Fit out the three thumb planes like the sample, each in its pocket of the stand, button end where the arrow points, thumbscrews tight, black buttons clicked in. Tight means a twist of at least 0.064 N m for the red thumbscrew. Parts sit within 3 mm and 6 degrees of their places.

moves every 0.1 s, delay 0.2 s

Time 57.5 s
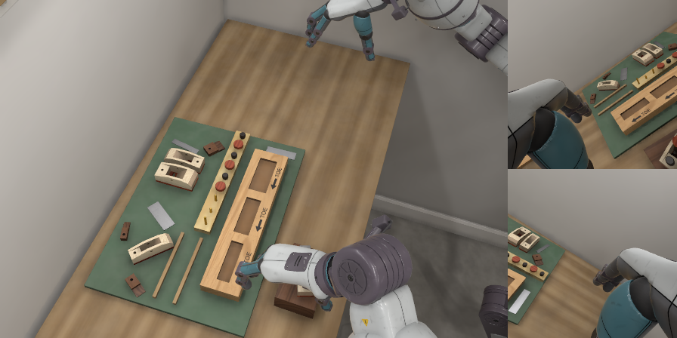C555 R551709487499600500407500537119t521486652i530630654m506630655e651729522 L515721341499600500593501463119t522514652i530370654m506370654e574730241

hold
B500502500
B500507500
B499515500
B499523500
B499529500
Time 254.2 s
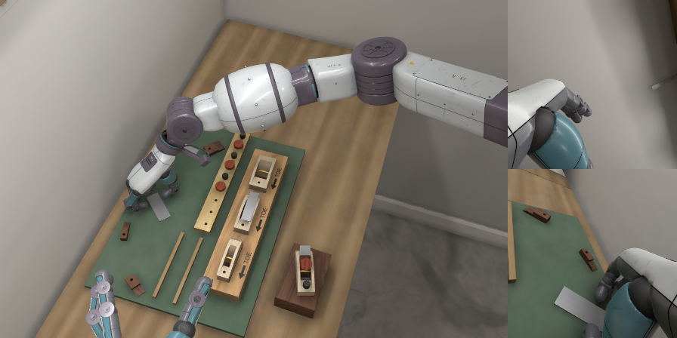C555 R438780424499600500413499450020t524530633i525586635m509554593e568700456 L464677323504483598600500496119t522514652i530370654m506370654e562762220

Rt500502500i500495500
Ri500495500
Rt500502500i500495500
Rt500499499i500499499
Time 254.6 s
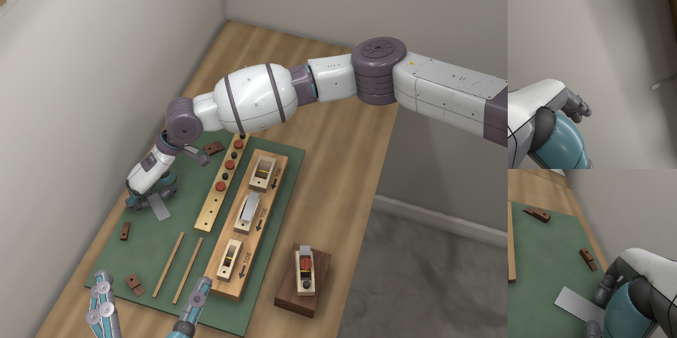C555 R438780424499600500413499450013t524534634i526580636m509554593e568700456 L464677323504483598600500496119t522514652i530370654m506370654e562762220

Rt501502498i501497498m500500498
R500501500t501506497i501494497m500499496
R500501500t501508497i501493497
Rt500508497i501491497m500500496
R500502500m500500496
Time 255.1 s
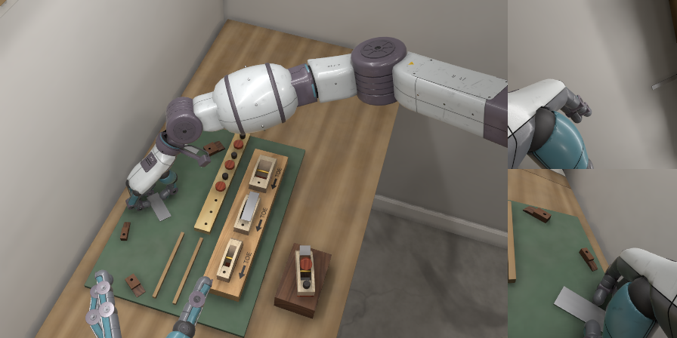C555 R438780424499600500413499450013t524534633i526580635m509554590e568700456 L464677323504483598600500496119t522514652i530370654m506370654e562762220

Rm500500496
Rm500500496
hold
Rm500500496
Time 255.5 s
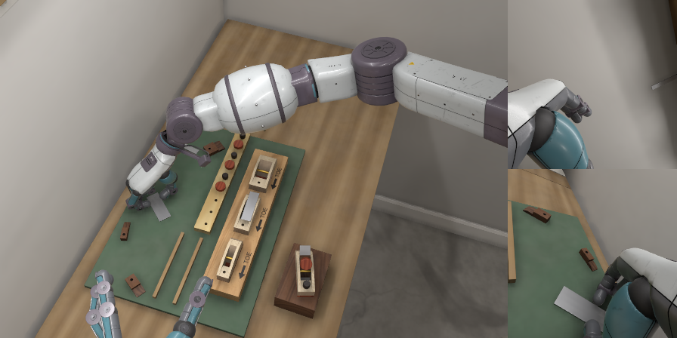C555 R438780424499600500413499450013t524534633i526580635m509554585e568700456 L464677323504483598600500496119t522514652i530370654m506370654e562762220

hold
Rm500500497
Rm500501498
hold
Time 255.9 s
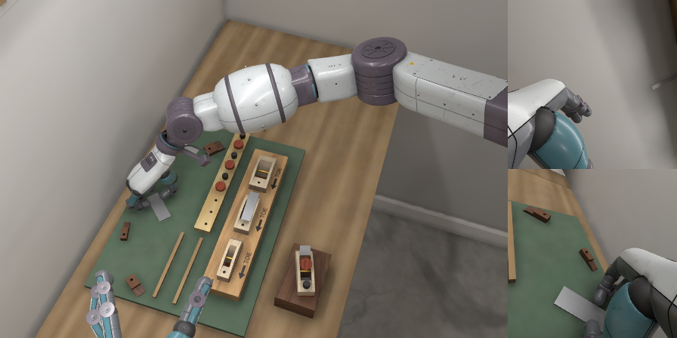C555 R438780424499600500413499450013t524534633i526580635m509554581e568700456 L464677323504483598600500496119t522514652i530370654m506370654e562762220

hold
R500501500m500501499
R500499500
R500496499502500501500
R501492498504500502500
R502488497508500504500
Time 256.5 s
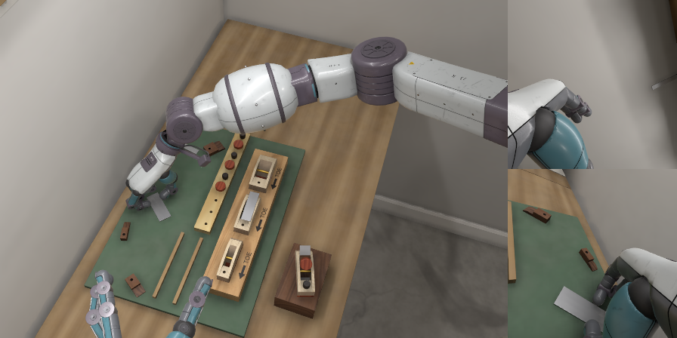C555 R438780424499600501413500450013t524534634i526580636m509556579e568700456 L464677323504483598600500496119t522514652i530370654m506370654e562763220

R503487496512500507500
R504487493515500509500
R505488492517500510500
R505489491517500510500
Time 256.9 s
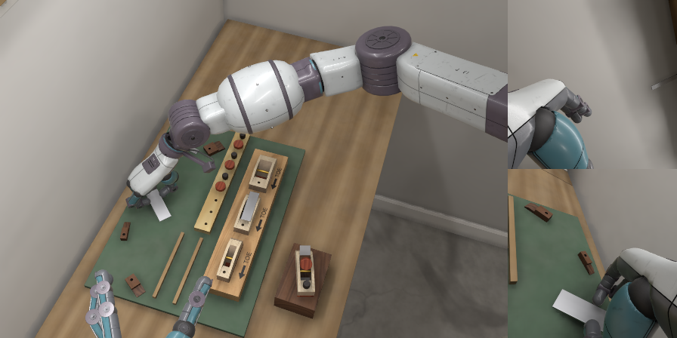C555 R439775423490598516413500450013t524534634i526579636m509556579e571694461 L464677323504483598600500496119t522514652i530370654m506370654e562762220

R505490489517500510500
R506490489517500509500
R507491489518500509500
R506490489517500509500e502507499
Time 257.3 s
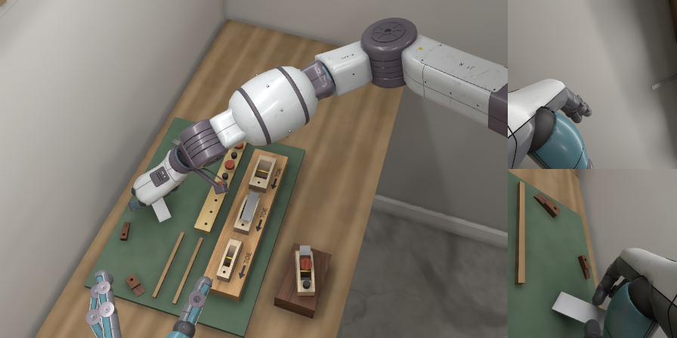C555 R441770420477589539413500450013t524534634i526579636m509556579e574694463 L464677323504483598600500496119t522514652i530370654m506370654e562762220

R506490488515500509500e501506498
R506487489511500506500
R505485491507500504500
R503486494
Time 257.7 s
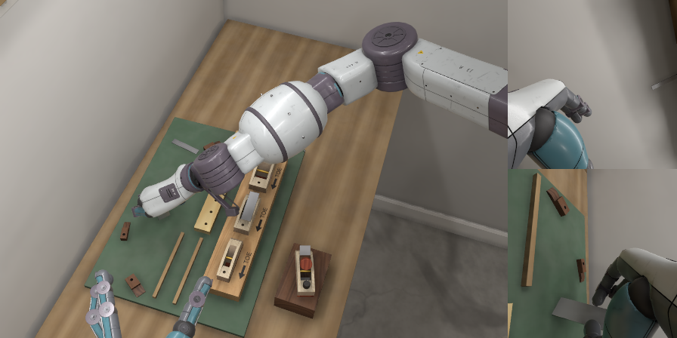C555 R443764416467575557413500450013t524534634i526579636m509556579e575696462 L464677323504483598600500496119t522514652i530370654m506370654e562762220

R502491497
R501495498
hold
R500500500
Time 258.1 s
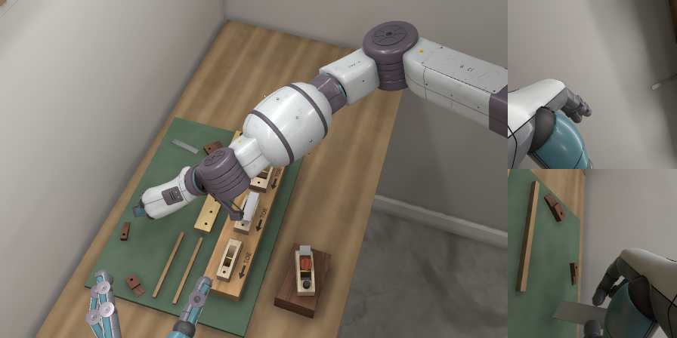C555 R444760415466574558413499450013t524534634i526580636m509556579e575695463 L464677323504483598600500496119t522514652i530370654m506370654e562762220

hold
hold
R505497503500502499500
R512494506499505498500
R522488511497509497500
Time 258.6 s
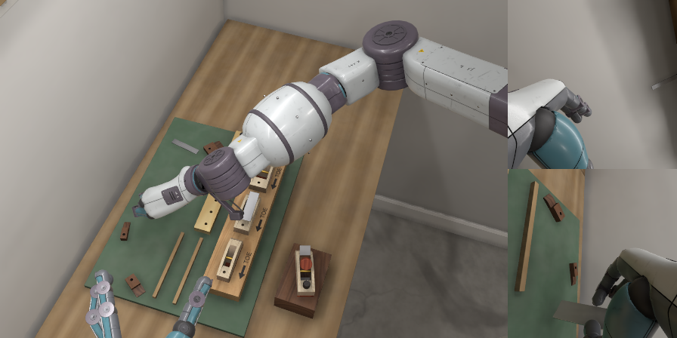C555 R445760415468574559412500452013t524534634i526580636m509556579e575695463 L464677323504483598600500496119t522514652i530370654m506370654e562762220

R532484516496512496500
R538480521497515495500e518487515
R541481522498517494500e516486514
R542483521498518494500e515488512
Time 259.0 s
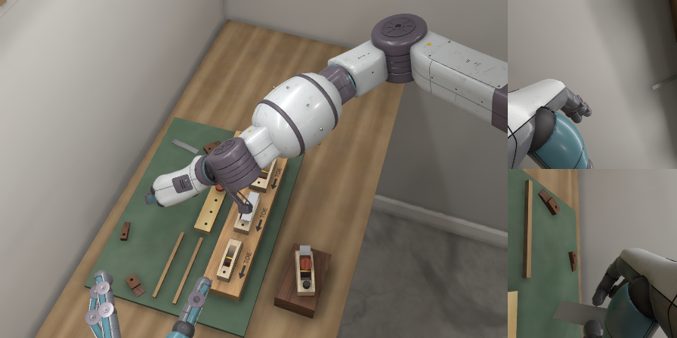C555 R457754421480578559406502465013t524534634i526580636m509556579e581692468 L464677323504483598600500496119t522514652i530370654m506370654e562762220

R542486521499519493500
R542486522500519493500
R542488522501519493500
R543492523502518493500
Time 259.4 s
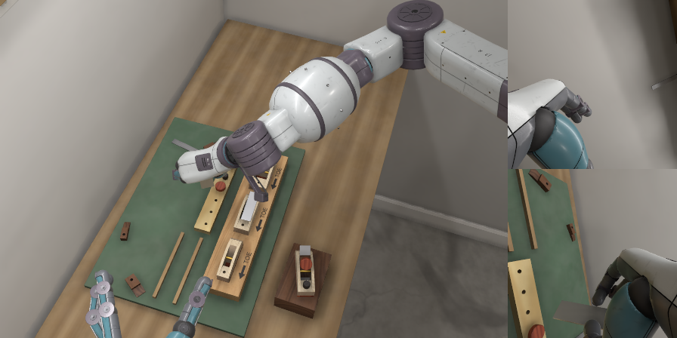C555 R477747431504580560401511493013t524534634i526580636m509556579e588688473 L464677323504483598600500496119t522514652i530370654m506370654e562762220

R542493522504518494500e511493507
R542496522505518494500e510493506
R540498521505517493500
R533504518504514494500
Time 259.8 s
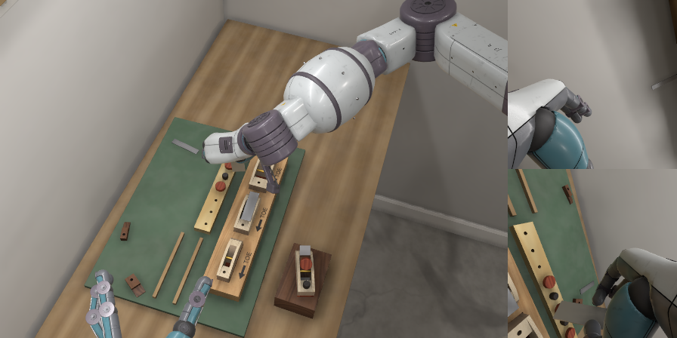C555 R495745440525577559403518518013t524534634i526580636m509556579e595686476 L464677323504483598600500496119t522514652i530370654m506370654e562762220

R525509513504511495500
R514511507503507497500
R506509503
R501506500
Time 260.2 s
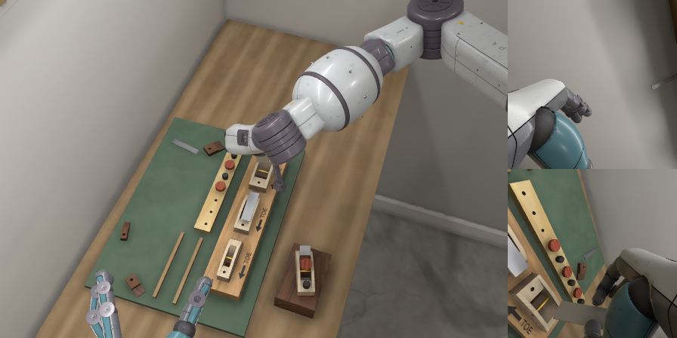C555 R505748445536573558407521530013t524534634i526580636m509556579e598687477 L464677323504483599600500496119t522514652i530370654m506370654e562762220

hold
hold
hold
R499503501500501499500
R498506501500501498500
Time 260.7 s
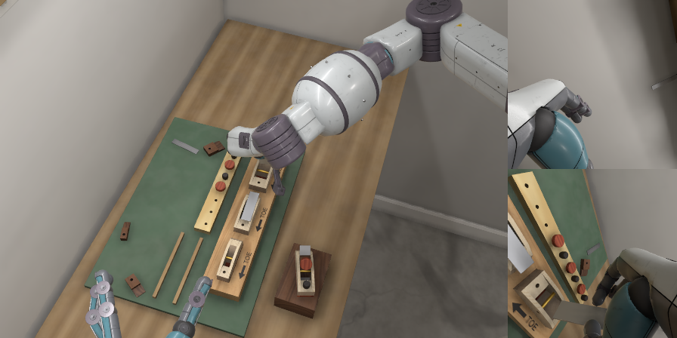C555 R505749445537572559407522531013t524534634i526580636m509556579e598688477 L464677323504483598600500496119t522514652i530370654m506370654e562762220

R499507500
R499505500
R499503500
R499501500
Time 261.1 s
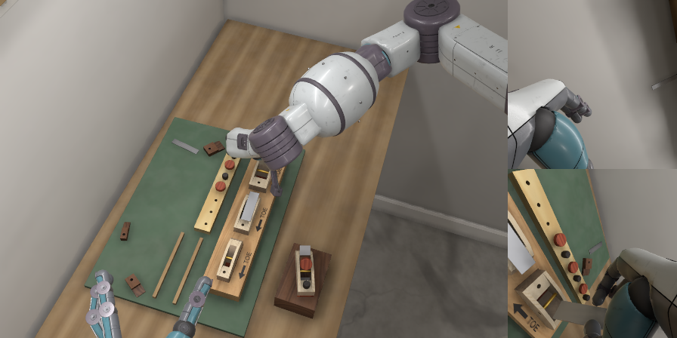C555 R505751445539572558408523532013t524534634i526580636m509556579e596689476 L464677323504483598600500496119t522514652i530370654m506370654e562762220

R498500500i502490495
R498500500500500501500
R501500499501500505500
R506500498503500510500e512500505
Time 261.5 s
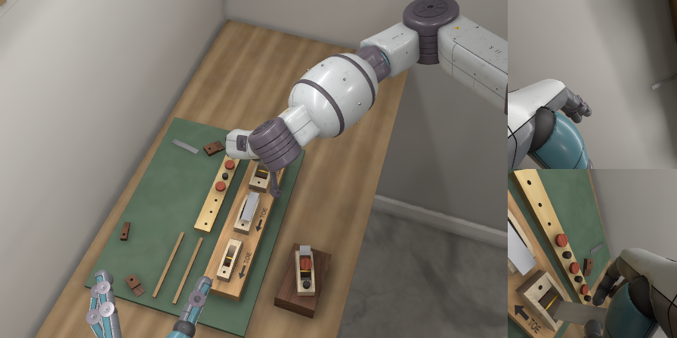C555 R504752445538572558408523532013t524534634i526580636m509556579e596689476 L464677323504483598600500496119t522514652i530370654m506370654e562762220

R509501498504500513500e516501506
R510502498504500513500
R508503498503500510500
R506503498503500508500
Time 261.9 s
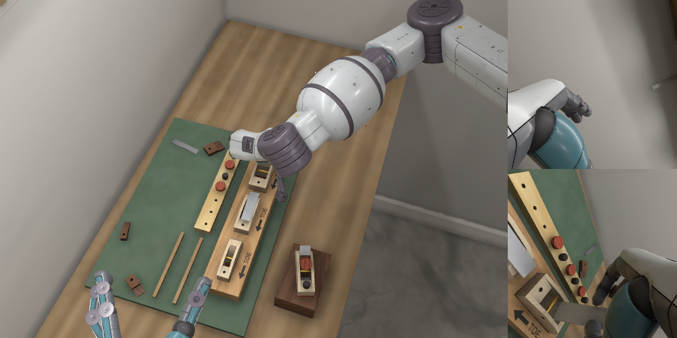C555 R506752445528574561406509533013t524534634i526579636m509556579e602690478 L464677323504483598600500496119t522514652i530370654m506370654e562762220

R503502499
hold
hold
hold
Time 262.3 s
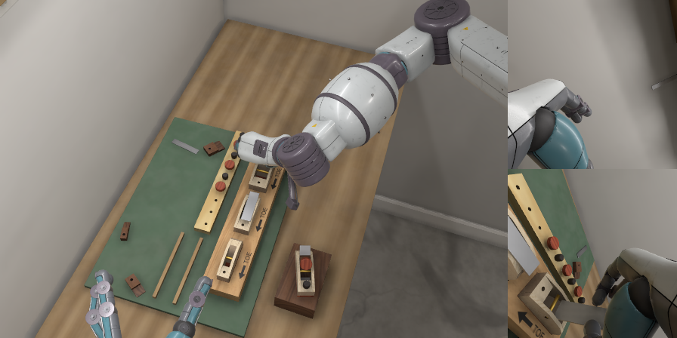C555 R508753444521574563406499533013t524534634i526579636m509556579e604691479 L464677323504483598600500496119t522514652i530370654m506370654e562762220

R501503501496499501500
R501506503492499502500
R502508506488499504500
R503508507484499506500
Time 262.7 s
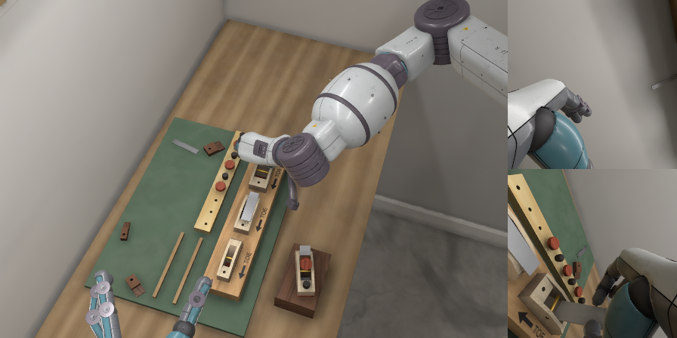C555 R508754445520577561405499532013t524534634i526579636m509556579e607691479 L464677323504483598600500496119t522514652i530370654m506370654e562762220

R504509508482499507500
R504509508482499507500e536491509
R503510508482499506500
R502509507483499506500
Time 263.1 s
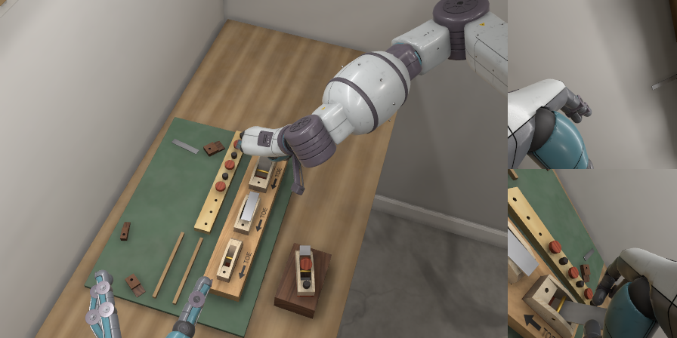C555 R508758447513589543405499531013t524534634i526579636m509556579e620689483 L464677323504483598600500496119t522514652i530370654m506370654e562762220

R501509504489499505500
R501507500495500503500
R499506497498500501500
R499504498
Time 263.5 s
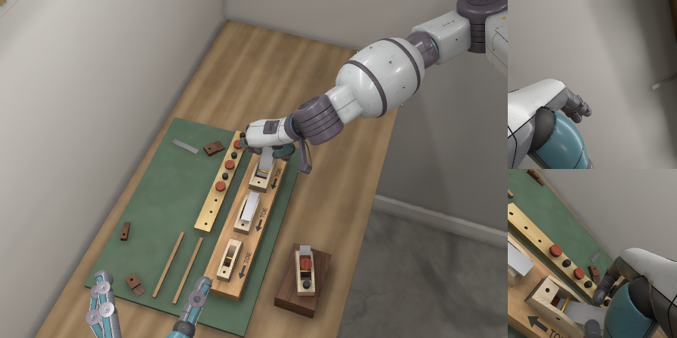C555 R509762448506596527405498530013t524534634i526579636m509556579e628688484 L464677323504483598600500496119t522514652i530370654m506370654e562762220

hold
R500501500
hold
hold
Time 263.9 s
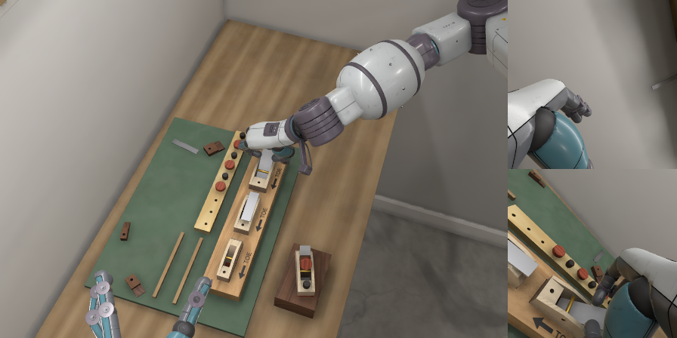C555 R508763447506596525405498531013t524534634i526579636m509556579e628689484 L464677323504483598600500496119t522514652i530370654m506370654e562762220

Rt500506498i501493497
Rt500502499i500497499
Rt500499500i500501500
hold
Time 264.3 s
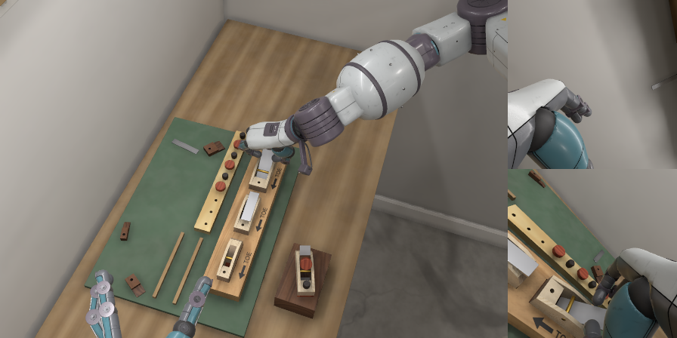C555 R508764447506597525405498531013t524534634i526579636m509556579e628689484 L464677323504483598600500496119t522514652i530370654m506370654e562762220

Rt500498500i500502500
Rt500497500i500504500m500499503
Rt500495500i499507499m500499507
Rm500500507
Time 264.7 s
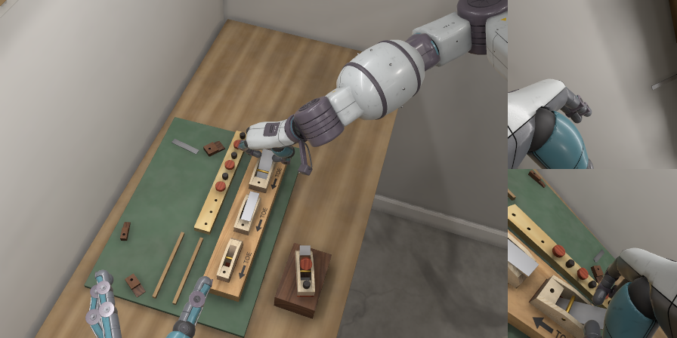C555 R508764447506597525405498531016t524533634i526581636m509556579e628689484 L464677323504483598600500496119t522514652i530370654m506370654e562762220

Rt500499500m500500508
Rm500500507
Rm500499506
hold
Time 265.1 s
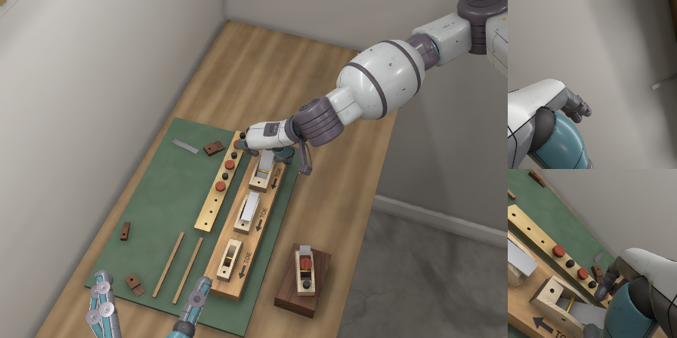C555 R508764447506597525405498531022t524529634i525587635m509555588e628689484 L464677323504483598600500496119t522514652i530370654m506370654e562762220

hold
R500497500t500503500i500497501
R500493499t500501499i500499500
R499487495499500500500t500504499i500497499m500500498
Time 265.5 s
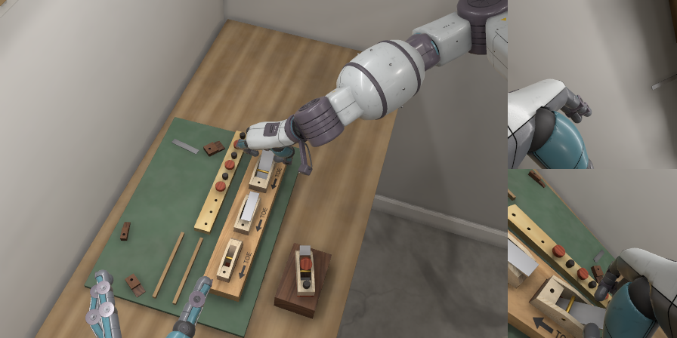C555 R508763447506597525405498531020t524530634i525587635m509554592e628689484 L464677323504483598600500496119t522514652i530370654m506370654e562762220

R497484489497499501500t500501500i500498500m500500501
R493484477494499502500t500501500i500498500m500501500
R489487466491498502500t501503499i501495499m500500498e487500498
R486493456489498503500t500499500i500500501m500500501e481504497
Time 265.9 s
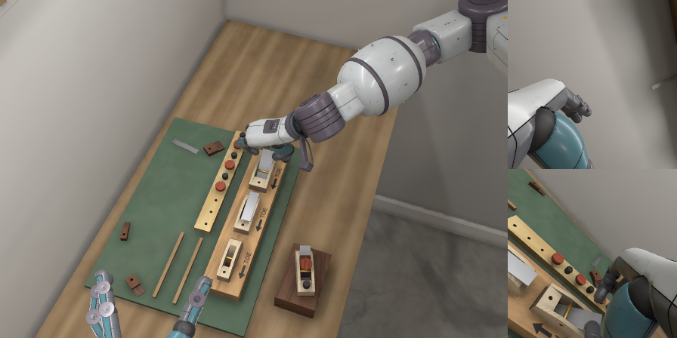C555 R507758442505598521405498530016t524532633i525584635m509554592e627688484 L464677323504483598600500496119t522514652i530370654m506370654e562762220

R485497453489498503500t500500501i500501500
R488506456489498503500t500499501
R489507464491499503500i500501500
R493510476493499502500
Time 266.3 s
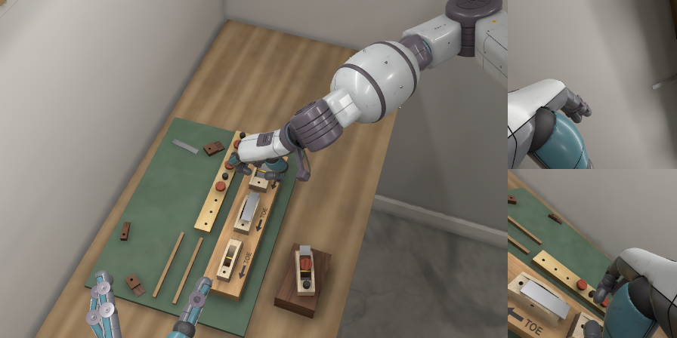C555 R501757421500600505404498527016t524533634i526584635m509554593e619691482 L464677323504483598600500496119t522514652i530370654m506370654e561763220

R496508488
R499505496
hold
hold
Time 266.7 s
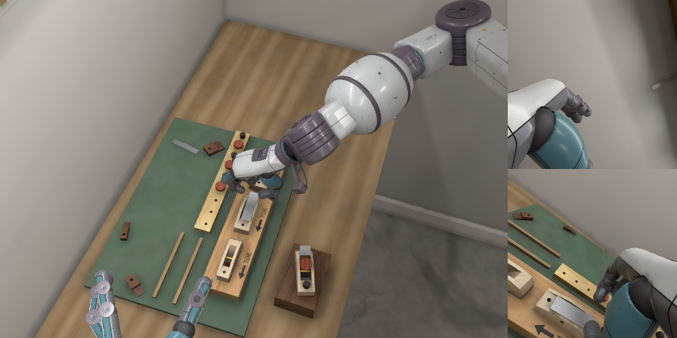C555 R499760416499600501404499527016t525533634i526584635m509554593e616695481 L464677323504483598600500496119t522514652i530370654m506370654e561763220

hold
R500502500
R500504501
R500506501
R500506501499501500500
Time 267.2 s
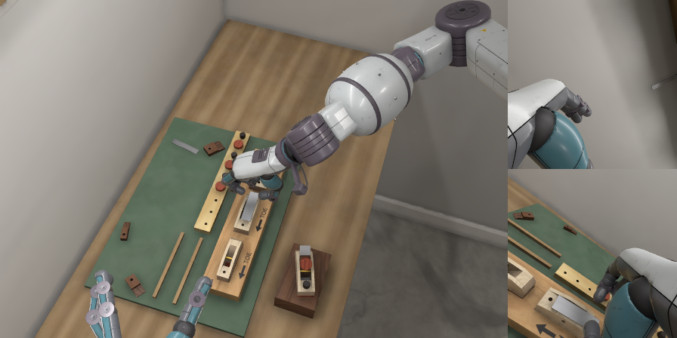C555 R499761416499600501404498527016t525533634i526584635m509554593e617695481 L464677323504483598600500496119t522514652i530370654m506370654e561763220

R500506500
R500506500
R500506500
R500506501e499499500
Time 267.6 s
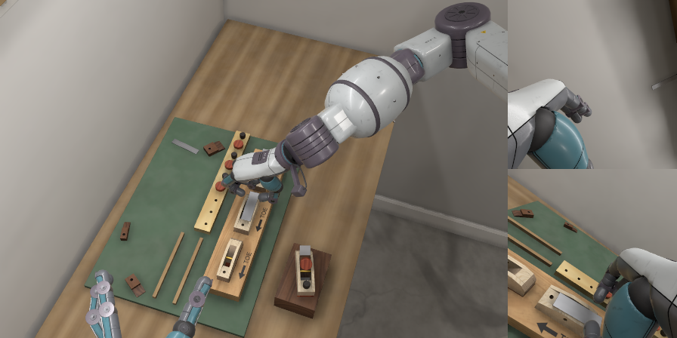C555 R499763416499600500404499527016t525533634i526584635m509554593e617696481 L464677323504483598600500496119t522514652i530370654m506370654e561763220

R500506501
R500506500
R501506499
R500504500
